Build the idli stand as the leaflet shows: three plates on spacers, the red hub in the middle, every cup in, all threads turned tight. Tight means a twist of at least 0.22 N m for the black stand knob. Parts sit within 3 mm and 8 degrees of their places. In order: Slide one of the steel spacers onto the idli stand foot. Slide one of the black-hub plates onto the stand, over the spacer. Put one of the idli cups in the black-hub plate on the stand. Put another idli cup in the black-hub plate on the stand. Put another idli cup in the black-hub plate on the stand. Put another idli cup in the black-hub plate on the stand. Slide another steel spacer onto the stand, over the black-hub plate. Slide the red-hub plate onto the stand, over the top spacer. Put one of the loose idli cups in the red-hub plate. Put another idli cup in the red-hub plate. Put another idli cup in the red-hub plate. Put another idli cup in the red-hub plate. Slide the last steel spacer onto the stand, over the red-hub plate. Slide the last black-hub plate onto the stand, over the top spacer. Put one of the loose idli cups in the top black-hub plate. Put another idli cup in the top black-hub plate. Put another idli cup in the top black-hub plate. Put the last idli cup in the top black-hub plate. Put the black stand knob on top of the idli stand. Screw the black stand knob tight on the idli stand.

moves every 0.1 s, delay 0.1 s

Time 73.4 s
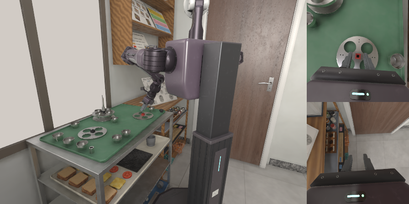C516 R605575620521587545591500458034e647497544 L477600551455587521543500591035e462496498

L500517499
L500517499
L500513499
L500508499
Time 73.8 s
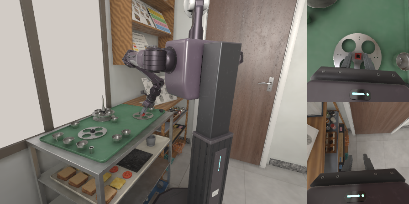C516 R605575621521587545591500458034e647497544 L477607551455587521543500590035e464500499

hold
hold
L500499499500500500478
hold
hold
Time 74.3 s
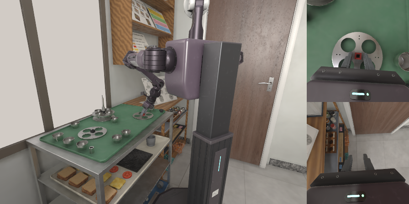C516 R605575620521587545591500458034e647497544 L477609551455587521543500590035e464502500

hold
hold
L499499498
L499498498
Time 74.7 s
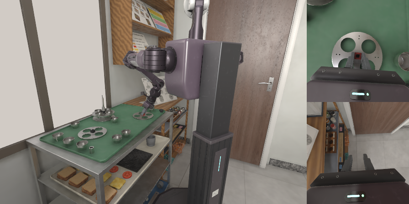C516 R605575621521587545591500458034e647497544 L477609551455587522543500590021e464502500

L499491498
L497482498500500500504
L489471497500499500500
L480462496
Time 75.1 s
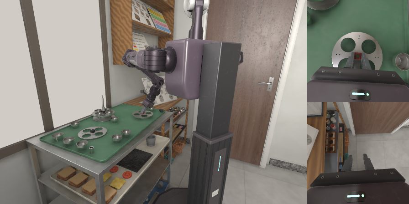C516 R605575621521587545591500458034e647497544 L476604551455587521543500590020e463500499

L470459493500498500500
L462461492e476473477
L458463491500498500500e477473474
L458463491500498500500e479477473
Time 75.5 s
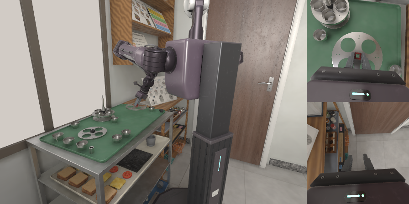C516 R605575621521587545591500458034e647497544 L464589549455587520541500591020e453488491

L459463492500498500500e481480472
L458464492500498500500e484482473
L457465491500498501500
L456466491501498501500
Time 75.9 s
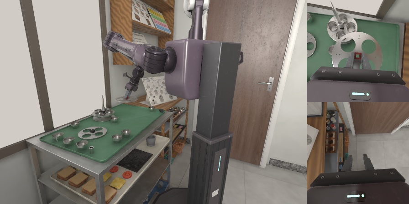C516 R605574621521587545591500458034e648497544 L443572546454587519538500592020e443478478

L454470490501498500500
L453475490500498500500
L456485491
L462494492e495500488
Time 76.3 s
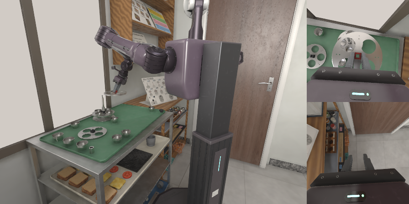C516 R605574620521587545591500458034e648497544 L423560543454587518536500593020e437474465

L473499493
L484499496
L491500497
L495500498
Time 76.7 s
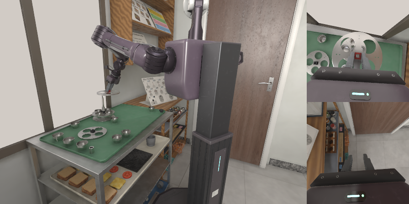C516 R605575620521587545591500458034e648497544 L412560542454587518536500593021e435474460

hold
hold
hold
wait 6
L492499496
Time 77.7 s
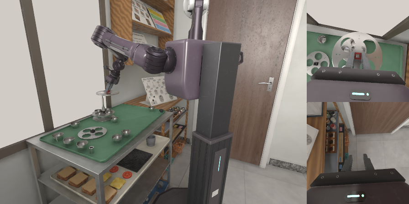C516 R605575621521587545591500458034e648497544 L411560541453587518536500593021e434474460

L483500495
L477502493501499500500e494510495
L476504493e493513495
L483509495e495513500
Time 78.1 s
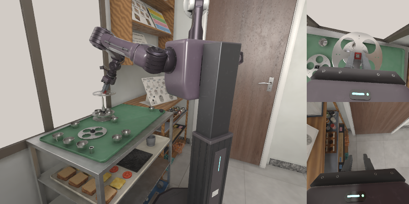C516 R605575621521587545591500458034e648497544 L405561540453587518535500594020e433476458

L494514497500500500500
L500515498
L501513499e497515504
L501514499
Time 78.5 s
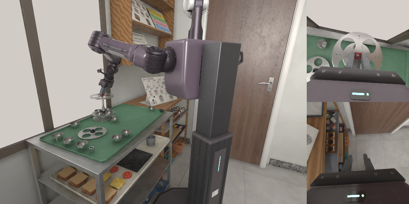C516 R605575621521587545591500458034e648497544 L400567540453587517535500594020e431481457

L500518498
L499525498
L500531499
L500529499
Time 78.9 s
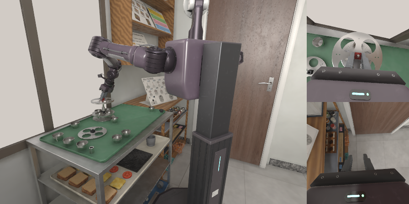C516 R605574620521587545591500458034e648497544 L400577540453587518535500594020e430487458

L500522499
L500513498
L499507498500500500512
L499503498
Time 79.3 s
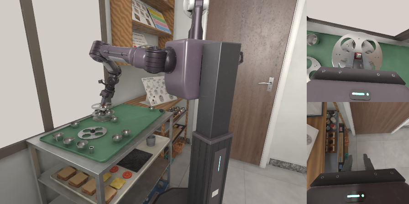C516 R605575621521587545591500458034e648497544 L400586540453587517535500594020e430491461

hold
hold
hold
hold
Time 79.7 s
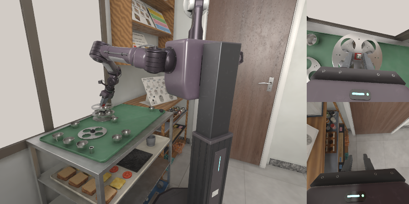C516 R605575621521587545591500458034e648497544 L400587540453587517535500594032e430492461

L501498498
L504492497
L507486496500499498500
L515489492499498496500
L524496486498497493536
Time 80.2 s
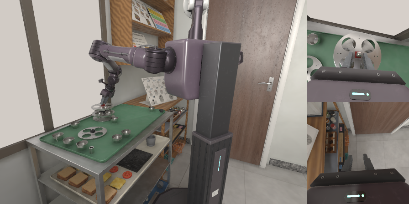C516 R605575621521587545591500458034e648497544 L401585539454587517535500594032e429490460

L532501479497496491500e499496495
L537503474497494489500e498497492
L540510468497493487500e496503488
L538518465497492486500
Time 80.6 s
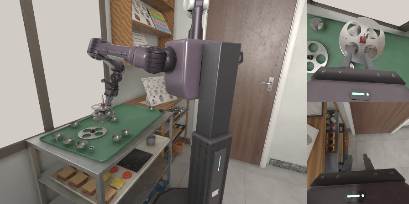C516 R605574621521587545591500458034e648497544 L413583532463592512530500595036e428489456

L527528470497492487500
L515535479498493490500
L506530489499496495500
L502520495500498498500
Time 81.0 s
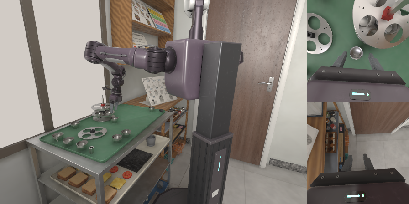C516 R605574620521587545591500458034e647497544 L426593519480598504518500598068e426494450

L501511498
L500505499
hold
L500500498
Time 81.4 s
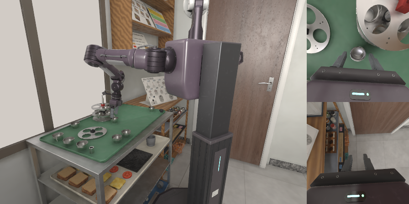C516 R605575620521587545591500458034e648497544 L427601517483598503515500599068e426497451

hold
hold
hold
L501507499
L501514500
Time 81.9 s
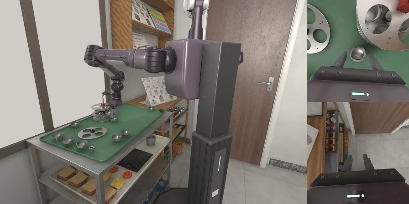C516 R605574620521587545591500458034e648497544 L427601517483598503515499599068e426497451

L500514500
L500509499499500500481
L500504498
hold
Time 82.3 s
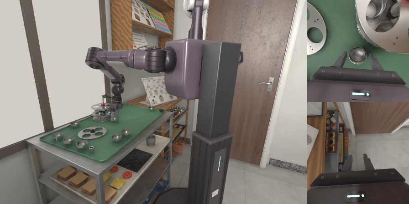C516 R605575621521587545591500458034e648497544 L427607517483598502516501599068e427500453

hold
hold
hold
L500498499
L501491500
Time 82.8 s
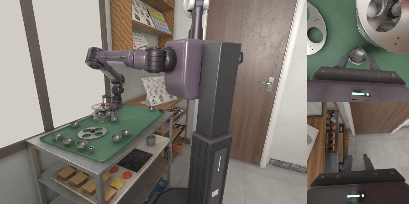C516 R605574620521587545591500458034e648497544 L427607517483598502516501599056e427500453

L501480500e500490498
L504465502500502500500e500483496
L506453506500504500500e501479497
L502449513500505500500e503479503
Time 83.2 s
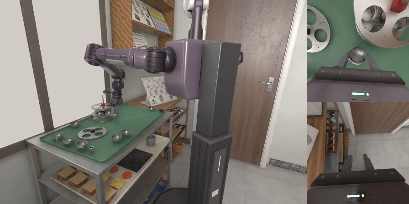C516 R605575620521587545591500458034e648497544 L428596518483598503518500598056e426496451

L494451522500507500500e506479512
L481462532500507500500
L471474539500507500500
L468486539500507500500
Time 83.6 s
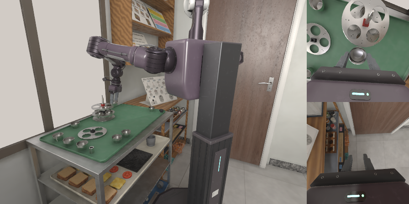C516 R605574620521587545591500458034e647497544 L424577530483598505527500596056e428487455

L470495534500506500500
L479502522501504500500
L489507511501502501500
L495507503
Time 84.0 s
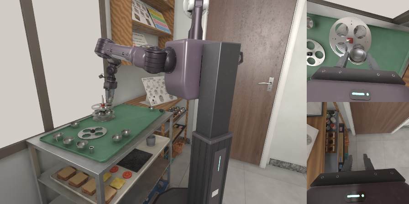C516 R605575621521587545591500458034e648497544 L413576544484599506535500594056e434487468

L498505499
hold
hold
L500500499
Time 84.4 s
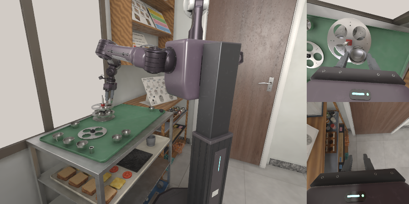C516 R605574620521587545591500458034e648497544 L412578544483598506535500594056e434489469

hold
hold
hold
L500506498
L499513498
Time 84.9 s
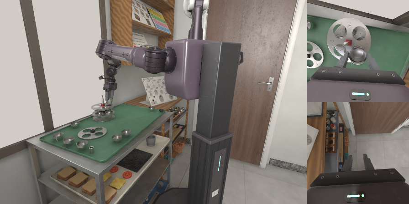C516 R605575621521587545591500458034e648497544 L412578545484598506535500594056e435489470

L499518498
L499518499
L500514498
L500508498500501500510
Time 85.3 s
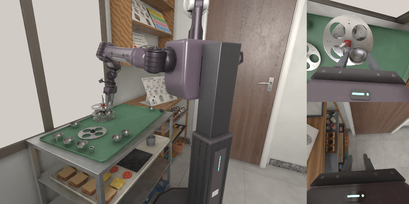C516 R605575621521587545591500458034e648497544 L412585545484598506535500594056e435493471

L500503498500501500509
hold
L500499498
hold
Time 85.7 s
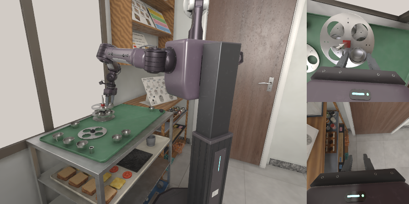C516 R605575620521587545591500458034e648497544 L412587545484598506536501593056e435494471

hold
L501498499
L503491500501501500500
L507484502501503500500e503490504
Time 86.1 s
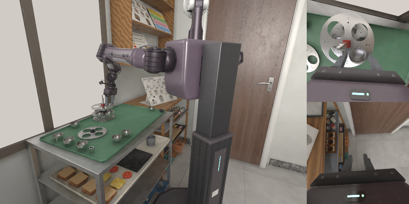C516 R605575621521587545591500458034e648497544 L412587545484598506536500593065e435494471

L520485508500509500500
L535491516500516500503
L545499522500522500500
L551505526500525500500
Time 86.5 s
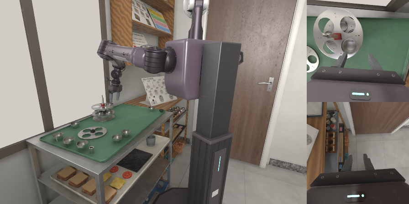C516 R605574620521587545591500458034e648497544 L423582550485598509552500585065e436489472

L553510526500526500500
L554511526500526500500
L554512525500526499500e522504527
L553511525500526499500e525505528
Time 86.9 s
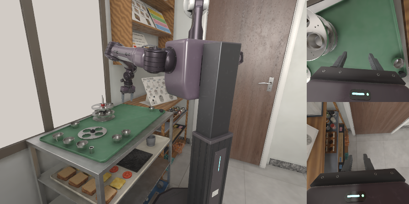C516 R605575621521587545591500458034e648497544 L448586562490598514581500558068e443490482

L552511525501526500500e528505528
L553512525501526500500e531508528
L553512525500526500500
L553511524500525499500
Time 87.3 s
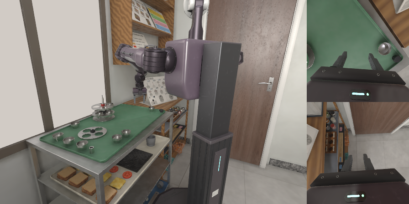C516 R605575620521587545591500458034e648497544 L471592573496599517598500522068e455492493

L548511522501523499500
L541512518501520500500
L528512512501514500500
L515511506501507500500
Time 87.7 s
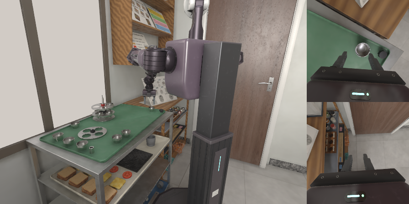C516 R605575621521587545591500458034e648497544 L492598582502599517599500489068e470497502

L505507502500503500500
L501505499
hold
hold
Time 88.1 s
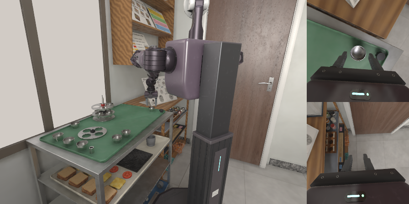C516 R605574620521587545591500458034e647497544 L494601583503599516599500484068e475500504

hold
hold
hold
L500499497
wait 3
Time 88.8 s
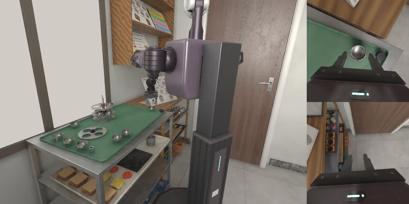C516 R605575621521587545591500458034e647497544 L494601583503599517599500484068e475500504

L500506498
L501513498501500500500
L501514498
L500509498500500500481e506514501
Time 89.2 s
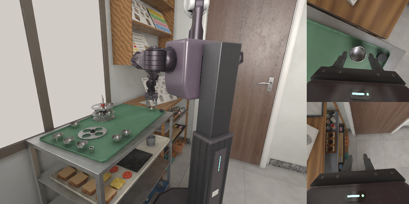C516 R605575621521587545591500458034e647497544 L495605583503598517599500484068e476502504

L500504498
hold
hold
hold
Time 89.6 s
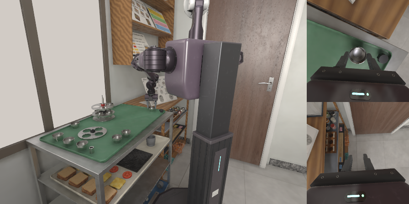C516 R605575621521587545591500458034e647497544 L495607583503599517599500484056e476506504

hold
L499498497
L498492496500500500504
L495483494
L486475487
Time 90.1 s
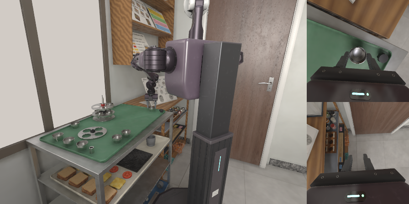C516 R605575621521587545591500458034e647497544 L494606583503599517599500484056e475504504

L476472478500501500500
L466475470500502499500
L461479466500502499500
L458482464500502500500
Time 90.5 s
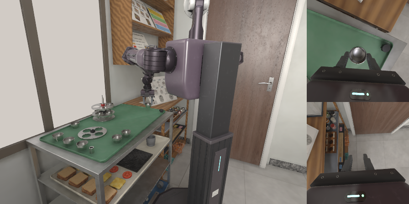C516 R605575621521587545591500458034e647497544 L485595575503598517599500483056e461495497

L459483464499502500500
L459484464499502500500
L459484464500502500500
L458484464500502500500
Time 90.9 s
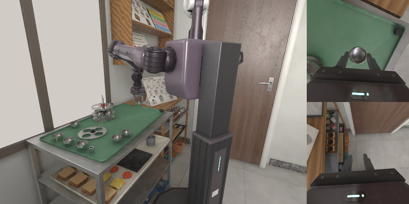C516 R605575621521587545591500458034e648497544 L466587560503598517598500480056e444487482

L458485465500502500500e482486465
L458486465500502500500e485489466
L457486466499502500500e483501463
L456487466499502500500
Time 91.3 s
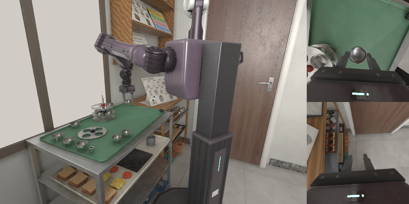C516 R605575620521587545591500458034e648497544 L449582547504598518597500477056e434482465

L455488468500502500500e489504468
L453489470500502500500e491507472
L452491472500502500500e494506478
L450493476500502500500e497504488
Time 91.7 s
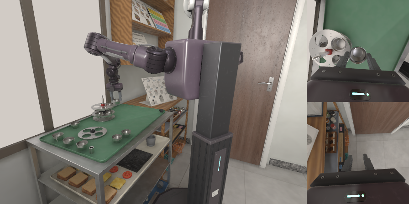C516 R605575620521587545591500458034e648497544 L429576534505598517597500474056e428484449

L449495481500502500500e498506497
L448497489499503500500e500507510
L451499500500504501500e504504527
L461502513500504501500
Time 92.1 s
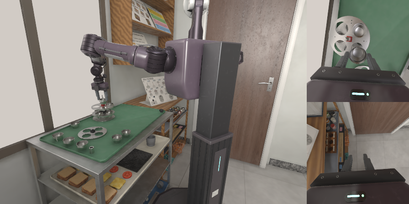C516 R605574620521587545591500458034e647497544 L404574525506598517595499470056e426486446

L472504521500503501500
L485506518500502501500
L493507510e506515523
L497506502e503511512
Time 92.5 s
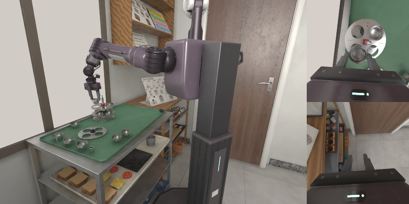C516 R605575621521587545591500458034e648497544 L390576533507599516594499465056e431489462

L500505498e503505508
L501501499e502503506
hold
hold
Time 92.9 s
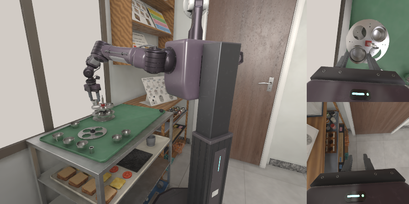C516 R605574620521587545591500458034e648497544 L390578534506598516594500465056e431492464

L501500498500501500500
hold
hold
hold
